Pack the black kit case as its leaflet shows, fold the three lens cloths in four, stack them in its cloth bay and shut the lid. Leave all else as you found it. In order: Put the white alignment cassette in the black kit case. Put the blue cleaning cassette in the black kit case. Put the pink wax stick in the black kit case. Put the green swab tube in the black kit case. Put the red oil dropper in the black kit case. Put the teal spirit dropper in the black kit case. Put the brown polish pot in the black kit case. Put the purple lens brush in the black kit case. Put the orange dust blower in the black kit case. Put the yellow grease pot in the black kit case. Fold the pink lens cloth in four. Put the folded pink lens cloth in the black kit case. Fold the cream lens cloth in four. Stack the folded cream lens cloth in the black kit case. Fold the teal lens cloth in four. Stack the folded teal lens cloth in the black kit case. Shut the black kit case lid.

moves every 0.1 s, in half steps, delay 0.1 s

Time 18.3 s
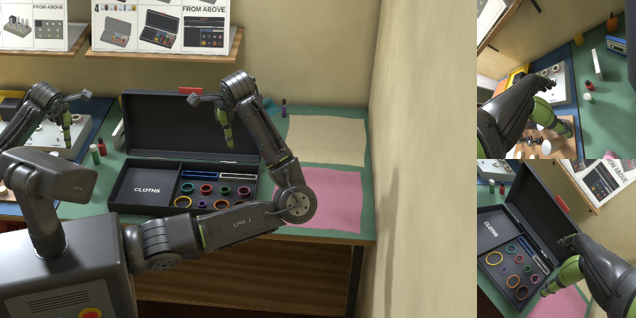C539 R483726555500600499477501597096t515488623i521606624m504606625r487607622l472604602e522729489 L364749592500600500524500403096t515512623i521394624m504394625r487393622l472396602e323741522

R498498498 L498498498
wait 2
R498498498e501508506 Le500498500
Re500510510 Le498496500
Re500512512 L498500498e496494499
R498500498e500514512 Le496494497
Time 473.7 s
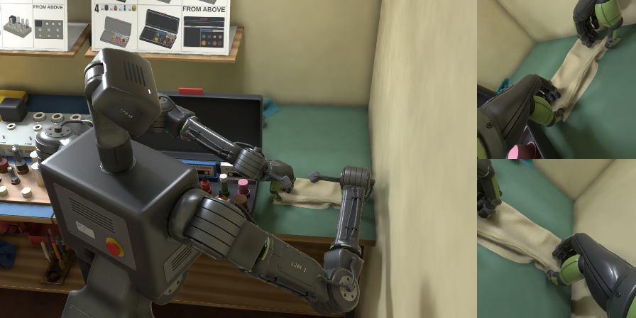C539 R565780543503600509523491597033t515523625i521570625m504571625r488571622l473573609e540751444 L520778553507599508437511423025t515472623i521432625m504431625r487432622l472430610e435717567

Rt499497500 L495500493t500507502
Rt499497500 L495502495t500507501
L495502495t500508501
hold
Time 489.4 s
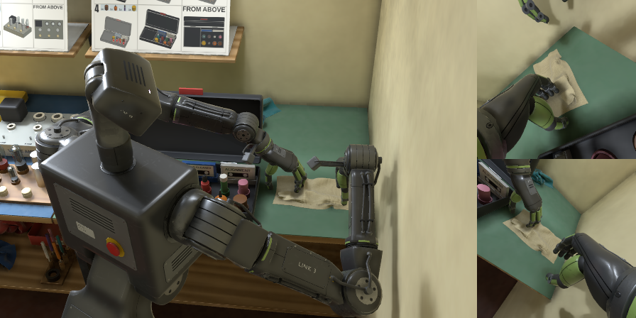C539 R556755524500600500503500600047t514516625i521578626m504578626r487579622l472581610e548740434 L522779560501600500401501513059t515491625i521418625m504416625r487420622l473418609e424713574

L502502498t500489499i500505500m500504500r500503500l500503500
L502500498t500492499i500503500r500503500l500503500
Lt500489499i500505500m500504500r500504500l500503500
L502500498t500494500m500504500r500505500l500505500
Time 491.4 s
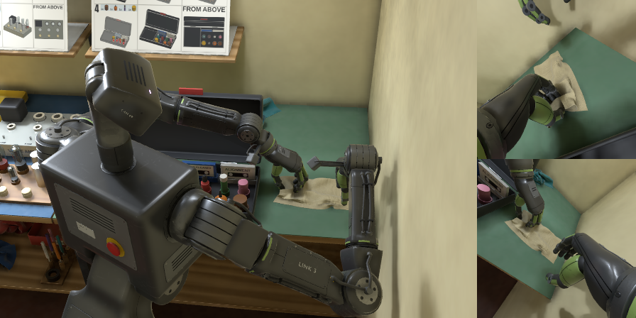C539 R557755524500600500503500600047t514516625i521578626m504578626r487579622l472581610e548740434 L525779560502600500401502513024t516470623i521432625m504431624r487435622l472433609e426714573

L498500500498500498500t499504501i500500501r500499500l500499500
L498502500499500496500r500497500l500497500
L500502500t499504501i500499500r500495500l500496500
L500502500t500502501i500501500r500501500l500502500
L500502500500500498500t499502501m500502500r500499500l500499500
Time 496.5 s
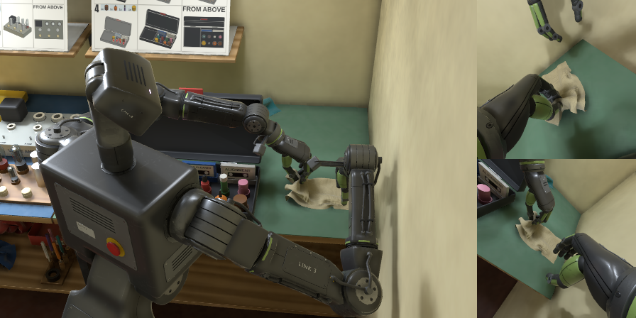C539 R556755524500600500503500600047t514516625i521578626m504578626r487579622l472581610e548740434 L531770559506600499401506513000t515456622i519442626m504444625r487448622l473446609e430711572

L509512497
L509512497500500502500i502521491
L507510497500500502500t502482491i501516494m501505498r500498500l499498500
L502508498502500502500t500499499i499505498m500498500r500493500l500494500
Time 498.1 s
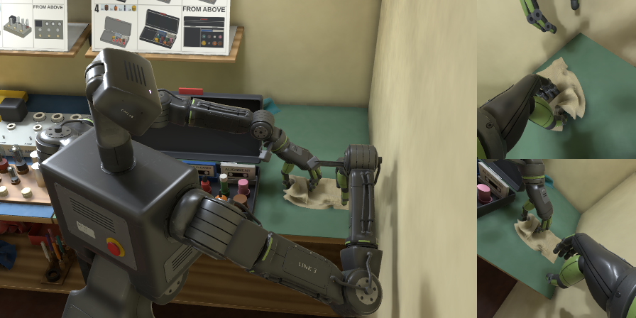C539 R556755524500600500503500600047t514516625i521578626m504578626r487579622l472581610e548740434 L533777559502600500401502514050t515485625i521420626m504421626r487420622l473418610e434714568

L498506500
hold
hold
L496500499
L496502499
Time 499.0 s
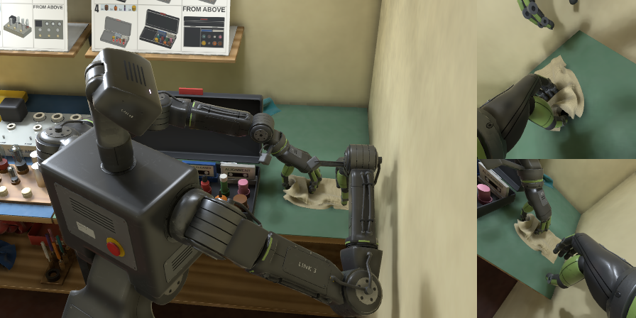C539 R556755524500600500503500600047t514516625i521578626m504578626r487579622l472581610e548740434 L533779559502600500401502514052t515487625i521420625m504420625r487419622l473418610e434716568

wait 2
L498504500t500496500i500502500m500501500r500507500l500506500
L498502498t501491499i500504499m500502499
L500502498500500498500t501487498i500506499m500503499
Lt501487498m500503499
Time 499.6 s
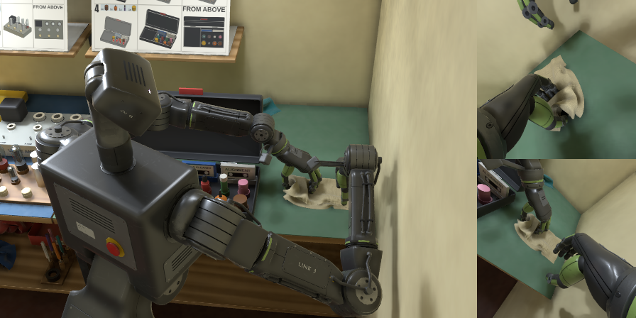C539 R556755524500600500503500600047t514516625i521578626m504578626r487579622l472581610e548740434 L533779559501600500401501513050t515487625i521422625m504421625r487424622l473422610e434716568

L500500498t500489499i500504500m500504500r500502500l500502500
L502500498t500492499i500504500m500504500r500503500l500503500
Lt500493499i500504500m500504500r500504500l500504500
L500500498t500495499i500504500m500504500r500504500l500504500
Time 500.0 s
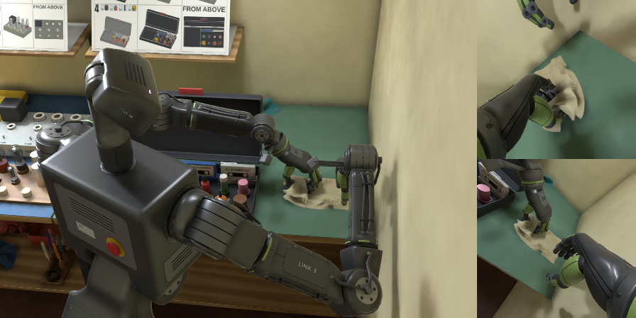C539 R556755524500600500503500600047t514516625i521578626m504578626r487579622l472581610e548740434 L533779559502600500401502514034t516475623i521427625m504425625r487427622l473425610e435716567

L500500498r500503500l500504500
L500500498t500501501r500503500
Lt500500501i500502500m500502500r500503500l500503500
L498500498t500501501
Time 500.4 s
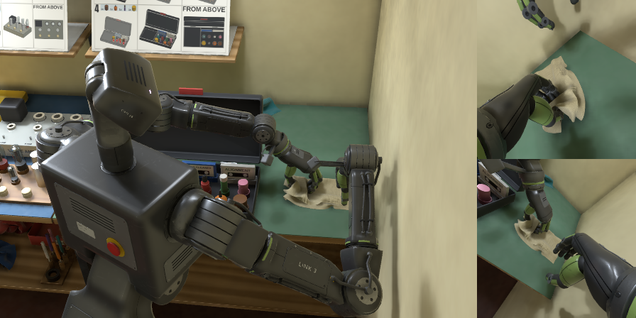C539 R557755524500600500503500600047t514516625i521578626m504578626r487579622l472581610e548740434 L534779559502600500401502514026t516471623i521431625m504429624r487432622l473430610e435716567

L500502498t500497500i500503500m500503500r500502500l500502500
Lr500502500l500502500
L500500498t500493499i500504500m500503500r500502500
L502500498500500498500t500494499r500502500l500502500
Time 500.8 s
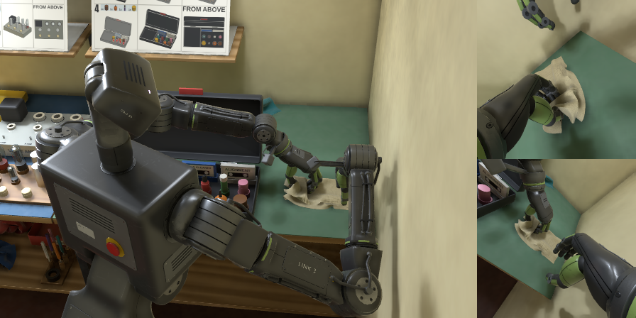C539 R556755524500600500503500600047t514516625i521578626m504578626r487579622l472581610e548740434 L535779558502600500401502513023t515471623i521433625m504432624r487435622l473433610e436716566

Lt500496499m500502500r500502500l500502500
Lt500501500m500502500r500503500l500503500
Lt500502501
Lt500503501i500498501
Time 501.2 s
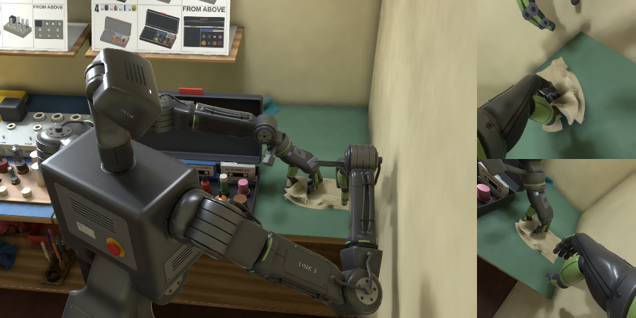C539 R557755524500600500503500600047t514516625i521578626m504578626r487579622l472581610e548740434 L535779558503600500401503513016t515467623i521437624m504434624r487438622l473435610e436717566

Lt500503501m500500501l500501500
hold
L498500500t500504501i500498500m500499500r500498500l500498500
L500502500r500496500l500496500
L500502498498500498500t499504501m500499500r500496500l500496500
L500500498t499500500i500500501r500502500l500503500
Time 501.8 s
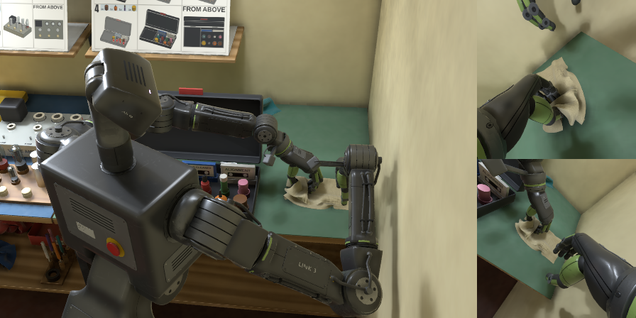C539 R556755524500600500503500600047t514516625i521578626m504578626r487579622l472581610e548740434 L536779558503600500401503513020t516469624i521435625m504434625r487436622l472434610e436717566

Lt500494499i500503500m500502500r500504500
L500502500t501490498i500505499m500503500
Lt501489497i500505498m500503499
L502500498i500504499r500501500
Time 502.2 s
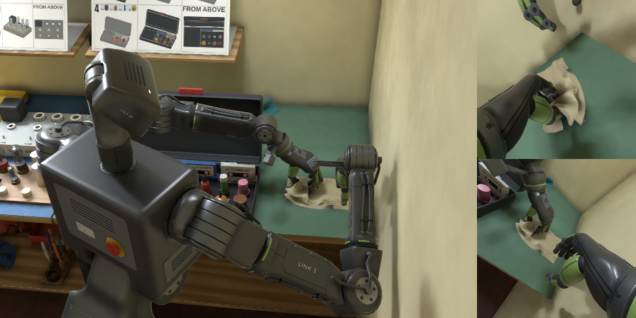C539 R556755524500600500503500600047t514516625i521578626m504578626r487579622l472581610e548740434 L536779558504600499401504513013t516465623i521438625m504436625r487439622l472438610e436717566

Lm500502500r500501500l500501500
L500498498t500498500
L500500498500500498500r500501500
L500500498t500498500i500501500r500501500l500501500
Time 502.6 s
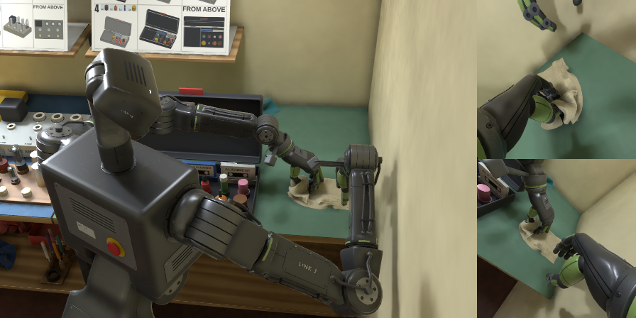C539 R556755524500600500503500600047t514516625i521578626m504578626r487579622l472581610e548740434 L537779558504600499401504513004t516459621i521441624m504439624r487440622l472438610e437717565

L500500498i500501500m500501500r500502500l500502500
Lt500498500i500501500
Li500501500r500502500
hold
Lt500497499i500501500m500501500l500501500
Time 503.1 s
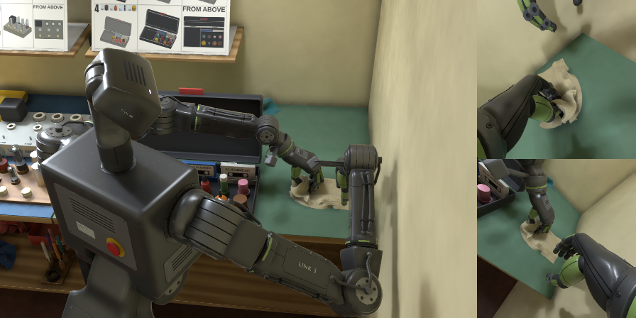C539 R556755524500600500503500600047t514516625i521578626m504578626r487579622l472581610e548740434 L537779558505600499401505513002t516459622i521443624m504440624r487443622l472441610e437718565

Lr500501500
hold
Lt501491497i500505499m500502500
L498500498t501488495i500506498m500503499
Lt501487495r500501500l500501500
Li499507498m500503499
L498500500r500501500
Lt501487495r500501500l500501500
L500500500i500508497m500503499r500501500l500501500
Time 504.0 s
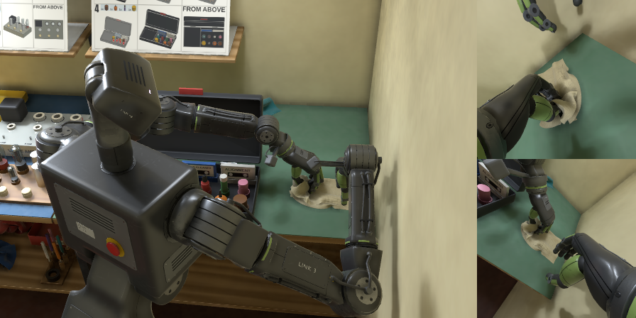C539 R556755524500600500503500600047t514516625i521578626m504578626r487579622l472581610e548740434 L538779558505600499401505514000t515458622i520443624m504443623r487444622l472442610e438718565

Lr500501500
Lt502486494r500501500l500501500
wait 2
L498496500
L498490500
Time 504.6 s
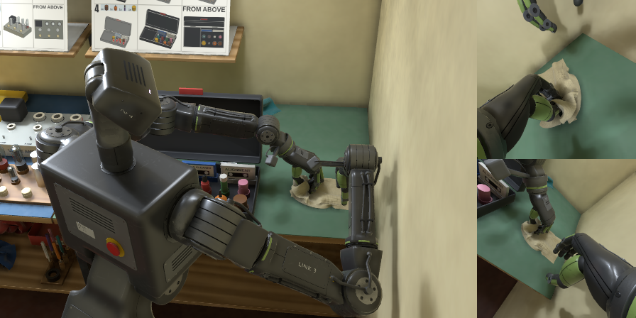C539 R556755524500600500503500600047t514516625i521578626m504578626r487579622l472581610e548740434 L538779558505600499401505513000t516457622i521443624m504444623r487446622l472444610e438718565

L498484500i499509497
L496480499
L496476499
L496472497m500503500r500501500l500501500
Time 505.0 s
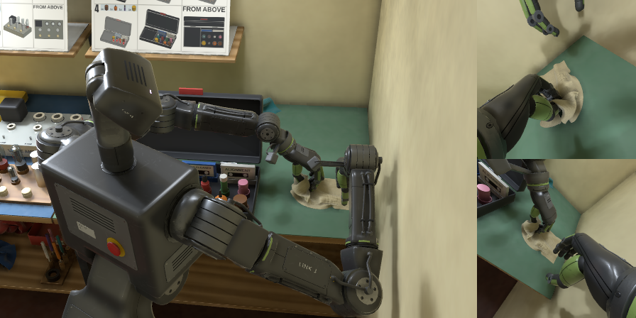C539 R557755524500600500503500600047t514516625i521578626m504578626r487579622l472581610e548740434 L538777558504600499401505513000t515456622i521443625m504444623r487446622l472444610e438716565

L496466497
L496462497
L498460498t502486495i500510497
L498458498
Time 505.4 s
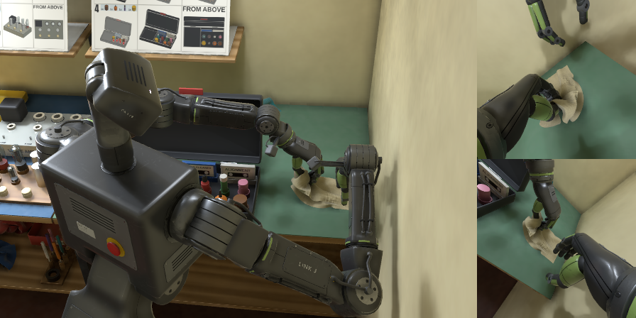C539 R556755524500600500503500600047t514516625i521578626m504578626r487579622l472581610e548740434 L538770557505600499401505513000t515457622i520443625m504445624r487447622l472445610e437713567

L496466499r500501500l500501500
Lt502485494i499511496m500504498
Li499512496r500502500l500502500
hold
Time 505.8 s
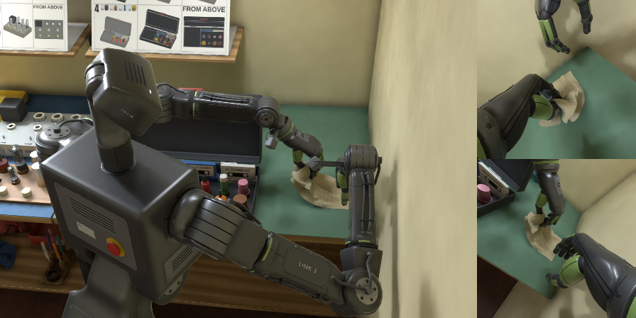C539 R556755524500600500503500600047t514516625i521578626m504578626r487579622l472581610e548740434 L538764558505600499401505513000t515456622i521442625m504445624r487447622l472446610e437710568

hold
hold
L498492498
L498486498
L499476496
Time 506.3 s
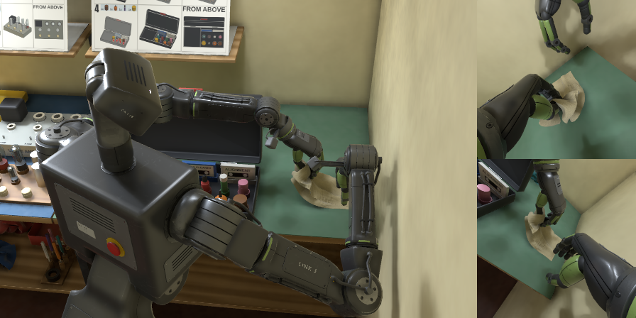C539 R556755524500600500503500600047t514516625i521578626m504578626r487579622l472581610e548740434 L538764557505600499401505513000t515456623i521443626m503445624r487449622l472447610e437710567

L499468496500500502500e504476499
L499458496
L499454496502500502500
L499452494
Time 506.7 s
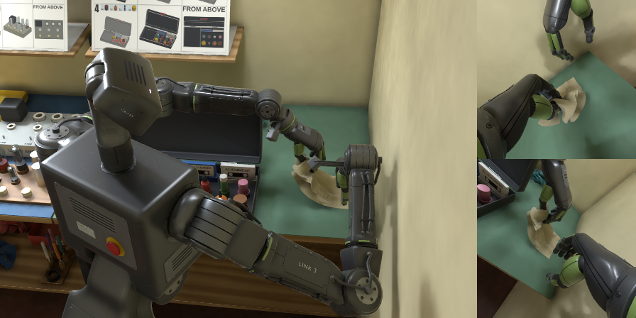C539 R556755524500600500503500600047t514516625i521578626m504578626r487579622l472581610e548739434 L538757557503600499401504513000t515456623i521443626m503445624r487449622l472447610e437706568

L499452494500500502500
L497452491500500502500
L495454491
L491452491
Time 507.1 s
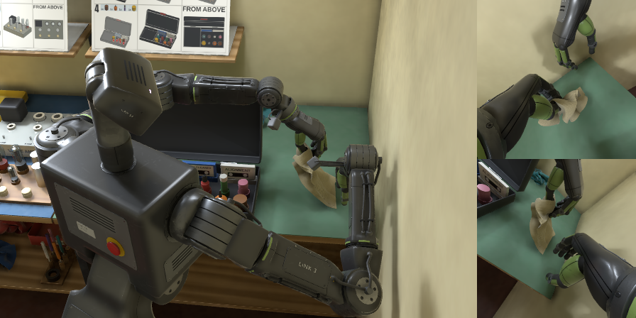C539 R557755524500600500503500600047t514516625i521578626m504578626r487579622l472581610e548739434 L538747555502600499401502513000t515456623i521443626m503445624r487449622l472447610e438700568

L489454490502500502500
L489454490
L489454490e496468499
L487454492
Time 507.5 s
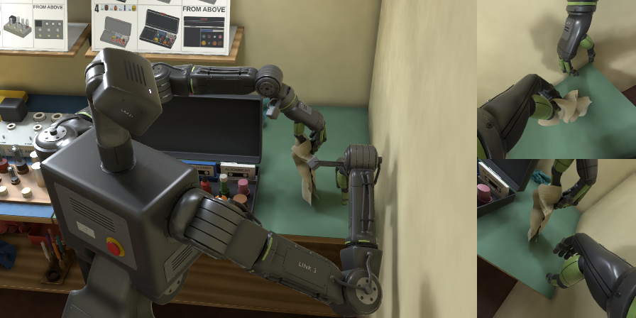C539 R556755524500600500503500600047t514516625i521578626m504578626r487579622l472581610e548739434 L537738553501600500401501513000t515456623i521443626m503445624r487449622l472447610e438695568

L487454490
L489458490500500502500
L491464493
L493474495
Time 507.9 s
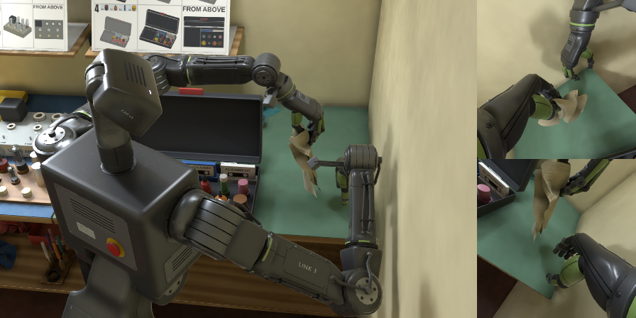C539 R556755524500600500503500600047t514516625i521578626m504578626r487579622l472581610e548740434 L535729551500600500401500513000t515456623i521443626m503445624r487449622l472447610e436689568

L492484497
L494492497
hold
hold
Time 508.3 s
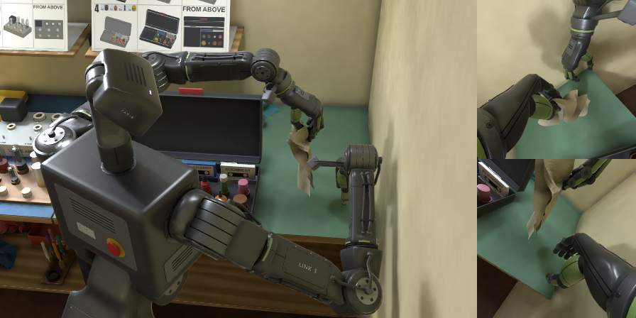C539 R556755524500600500503500600047t514516625i521578626m504578626r487579622l472581610e548740434 L534726551500600500401500513000t515456623i521443626m503445624r487449622l472447610e436687568

hold
hold
hold
hold
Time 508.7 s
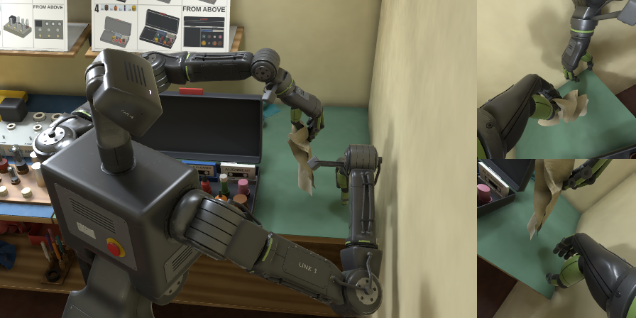C539 R557755524500600500503500600047t514516625i521578626m504578626r487579622l472581610e548740434 L534726551500600500401500513000t515456623i521443626m503445624r487449622l472447610e436687568

hold
hold
hold
hold
